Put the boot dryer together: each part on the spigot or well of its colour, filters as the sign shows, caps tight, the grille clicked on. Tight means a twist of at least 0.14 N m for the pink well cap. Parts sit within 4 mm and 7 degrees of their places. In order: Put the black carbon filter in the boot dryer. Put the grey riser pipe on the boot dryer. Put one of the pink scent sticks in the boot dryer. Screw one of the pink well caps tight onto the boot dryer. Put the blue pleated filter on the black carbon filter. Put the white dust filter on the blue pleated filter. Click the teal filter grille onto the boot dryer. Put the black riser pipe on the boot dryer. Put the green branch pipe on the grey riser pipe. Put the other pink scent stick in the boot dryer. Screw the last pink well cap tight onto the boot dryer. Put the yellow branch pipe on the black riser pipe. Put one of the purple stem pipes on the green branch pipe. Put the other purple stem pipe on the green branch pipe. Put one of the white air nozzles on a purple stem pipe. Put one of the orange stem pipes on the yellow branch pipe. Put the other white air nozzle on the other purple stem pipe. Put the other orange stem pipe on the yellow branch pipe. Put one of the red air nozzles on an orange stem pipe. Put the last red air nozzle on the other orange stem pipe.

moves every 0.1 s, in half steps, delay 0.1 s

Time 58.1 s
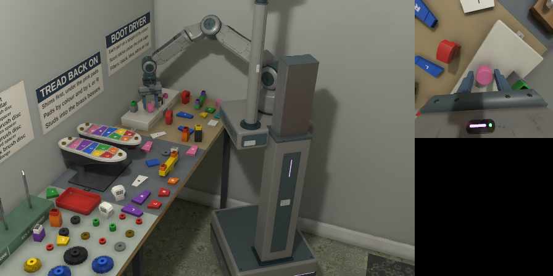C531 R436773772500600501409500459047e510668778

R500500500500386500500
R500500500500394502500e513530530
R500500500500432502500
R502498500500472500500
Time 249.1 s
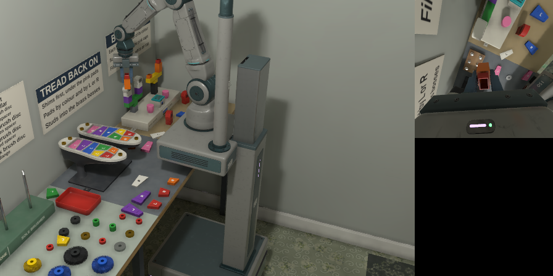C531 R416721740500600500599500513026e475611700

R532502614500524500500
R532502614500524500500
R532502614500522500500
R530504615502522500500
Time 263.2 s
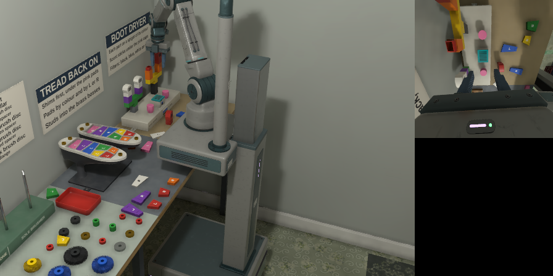C531 R447725790499600501596501470046e475618722

R544564415500494498500
R542580428
R537592443498496500500e498512527
R530602460498496500500
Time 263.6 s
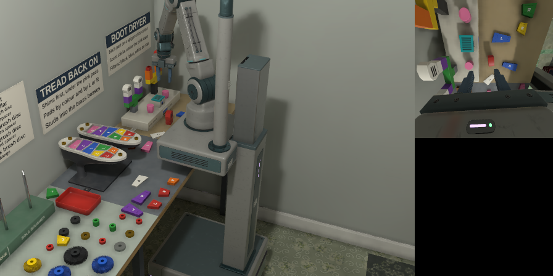C531 R455738772500600501596500474046e478615717

R522606474
R514598485500496500500
R505582493
R502560500
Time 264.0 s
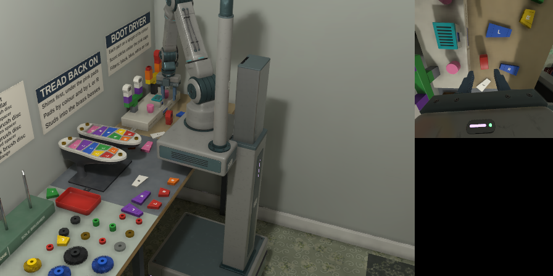C531 R460759766500600500597500476046e474622728

R500540500
R500522500
R500512500
hold
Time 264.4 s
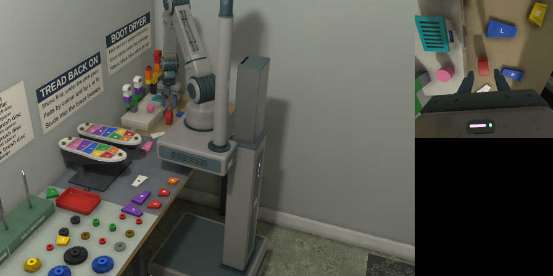C531 R460768766500600500597500477046e471628736

hold
hold
R500518498500500500491
R498538498
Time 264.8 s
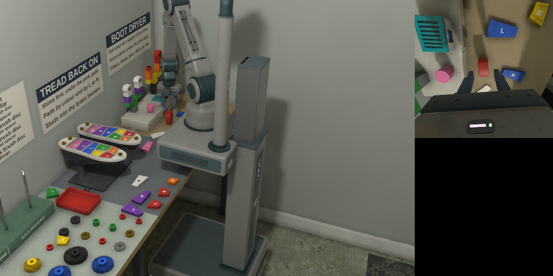C531 R460769766500600500597500477046e471628736

R498556498
R498558500
R500552500
R500540500
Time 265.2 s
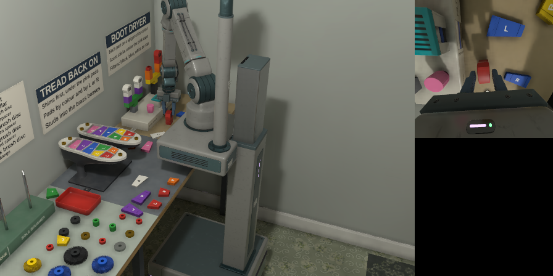C531 R460779766500600500597500477037e468635743

R500522500
hold
hold
R500500500500500500463
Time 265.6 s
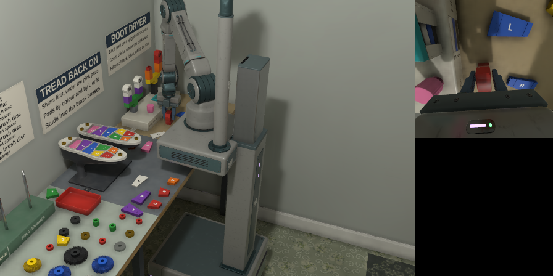C531 R460784766500600500597500477037e467640747

hold
hold
hold
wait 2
R502478500
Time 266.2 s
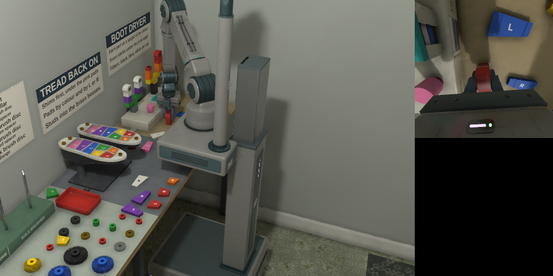C531 R460784766500600500597500477026e467640747

R502454502
R503436518500502500500
R502430538
R500424559500504498500
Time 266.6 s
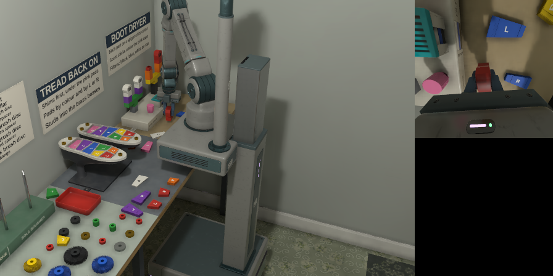C531 R460776767500600500597500476026e469634742

R496420570500504498500
R488420573500506500500
R482420574
R478418571500506500500
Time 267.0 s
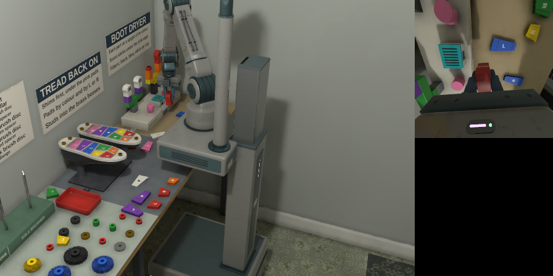C531 R459761780500600500596500473026e472627735

R473418568500506500500
R466418565500506500500
R464418561500504500500e502498498
R459416558500504500500
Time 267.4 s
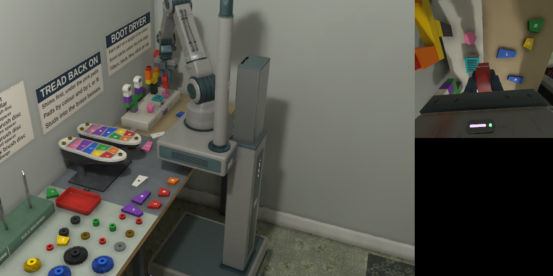C531 R454744794500600500595500469026e473625733

R455416556500506500500
R450420551
R447426548500504500500
R450442537502504500500
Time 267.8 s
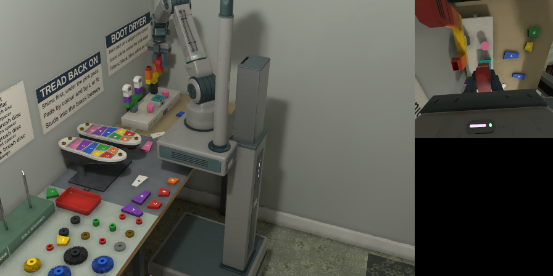C531 R445727806500600499594499466026e471626733

R456464528
R472496515
R489518506
R500526502
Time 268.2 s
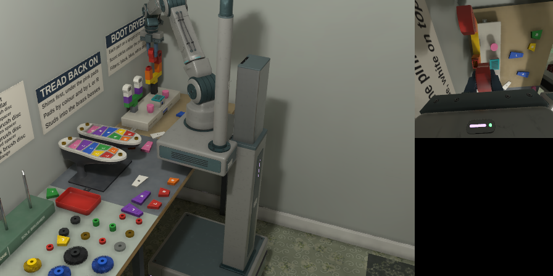C531 R436719812501600500594499465026e468629735

R500518500
R500510500
R500506500
hold
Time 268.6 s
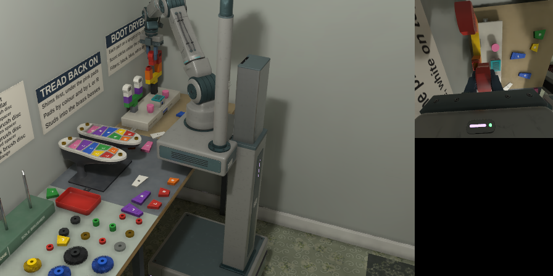C531 R436723812500600500594500465026e467630736

hold
hold
R490504504500502502500
R479510508
R471518511
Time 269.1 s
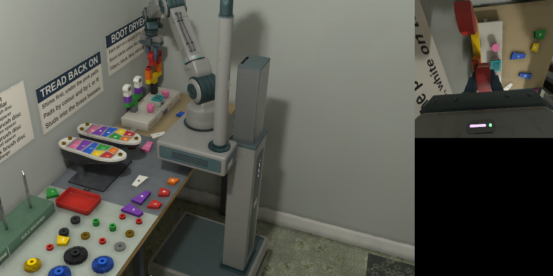C531 R436723812500600500593500464026e467631737

R474520513
R485522509
R494520503500500502500
R500522498
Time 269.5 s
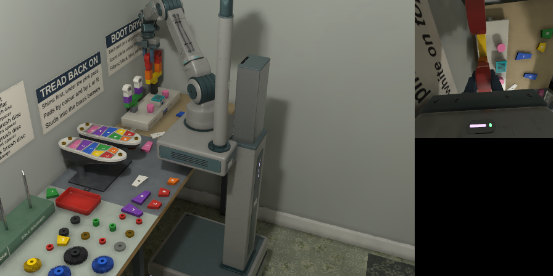C531 R431727814500600500593500464026e464635740

R502522498
R502520498
R500514498
R500508500
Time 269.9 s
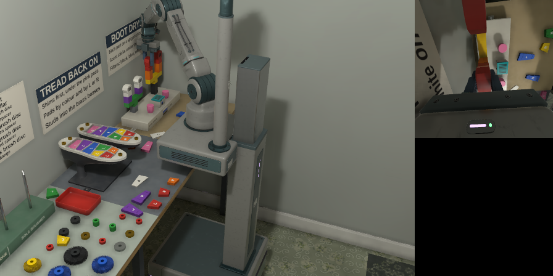C531 R431732814499600500593501464026e463636741

hold
hold
hold
R500506500500500500514
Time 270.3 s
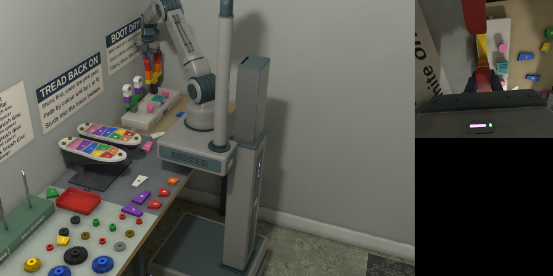C531 R431732814499600501593501464026e463636741

hold
hold
hold
R502488500
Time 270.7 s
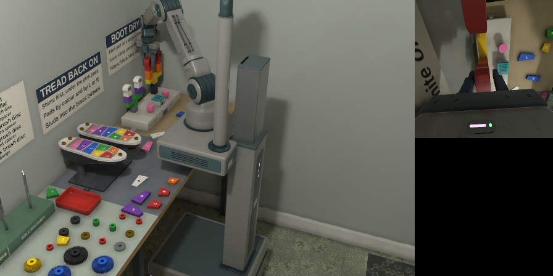C531 R431733814499600500593501464040e463636741

R500468500
R500448500
R502434498
R513432496500500500540
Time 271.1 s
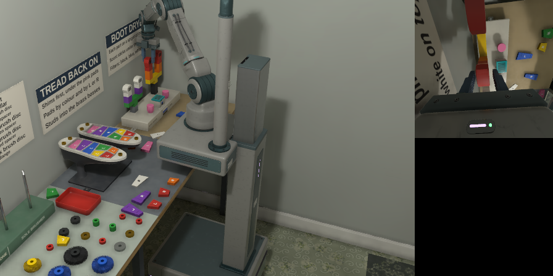C531 R431725814499600501593501464040e464634739

R536438488
R559444478
R574446471
R578446470
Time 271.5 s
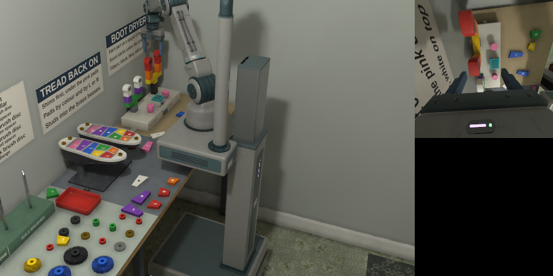C531 R439713811499600501593501464080e469627734

R576448471
R567454476
R552464481
R531478489
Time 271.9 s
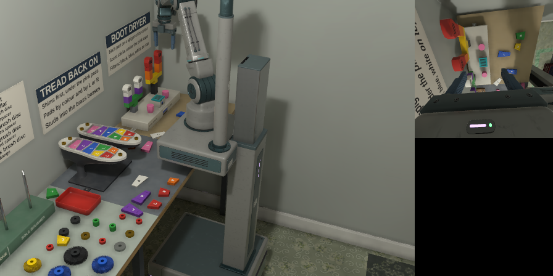C531 R454703805499600501593501464080e478619725

R513490494
hold
hold
hold
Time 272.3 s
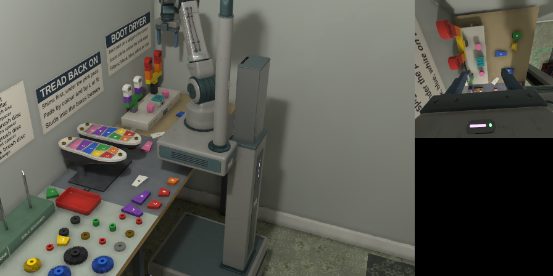C531 R457701804499600500593501464080e481617723

hold
hold
hold
hold
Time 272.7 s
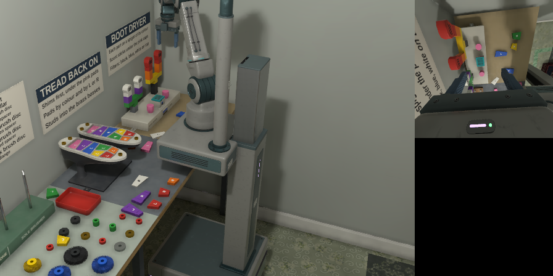C531 R457701804499600500593501464080e480617723

hold
hold
hold
hold
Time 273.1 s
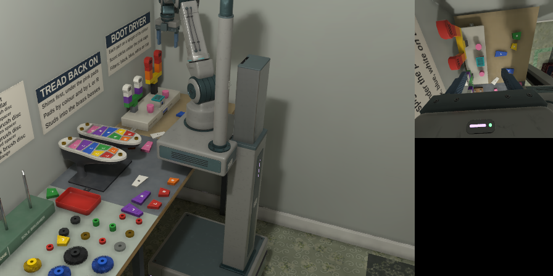C531 R457701804499600500593501464080e480617723

done
